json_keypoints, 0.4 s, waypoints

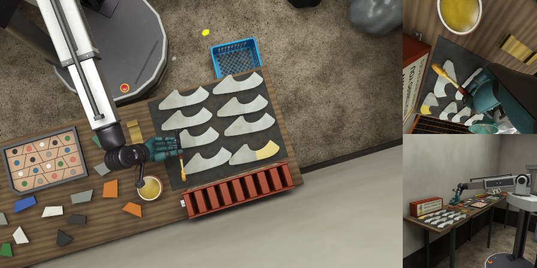R 631 -344 899, 79 54 -29, -34 -1 -94, 6, tips 16 37 122, 21 59 122, 4 56 123, -13 53 119, -28 55 107. Base. Camera 727 -357 2144, -4 8 -100, 90 44 0
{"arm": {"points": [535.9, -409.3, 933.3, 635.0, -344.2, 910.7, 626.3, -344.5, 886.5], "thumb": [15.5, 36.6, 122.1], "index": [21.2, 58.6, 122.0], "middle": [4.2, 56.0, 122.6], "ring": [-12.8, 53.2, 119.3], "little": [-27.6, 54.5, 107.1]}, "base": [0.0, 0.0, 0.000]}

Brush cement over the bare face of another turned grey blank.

{"arm": {"points": [468.9, -471.8, 938.8, 568.2, -408.5, 913.6, 561.3, -408.4, 894.8], "thumb": [16.0, 53.5, 115.1], "index": [20.8, 50.8, 120.0], "middle": [4.0, 52.4, 120.8], "ring": [-11.8, 50.2, 118.3], "little": [-27.7, 55.9, 107.7]}, "base": [0.3, -0.1, 0.000]}
